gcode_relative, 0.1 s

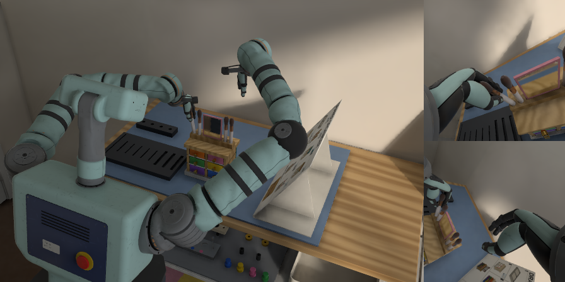R 620 -177 1152, 8 4 -100, 90 43 9, 26, tips 13 20 104, 20 59 105, 5 59 105. L 615 3 1003, 10 -19 -98, -96 -27 -4, 0, tips 12 -33 104, 21 -49 107, 5 -42 104. Base. Camera -512 -576 1799, 75 33 -58, 42 -91 2

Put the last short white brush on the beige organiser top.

T1 G91 G1 X0.0 Y-0.4 Z-0.1 A0.0 B0.0 C0.0 S26.4
T2 G91 G1 X0.1 Y-2.2 Z-1.8 A2.3 B-0.2 C0.0 S0.0
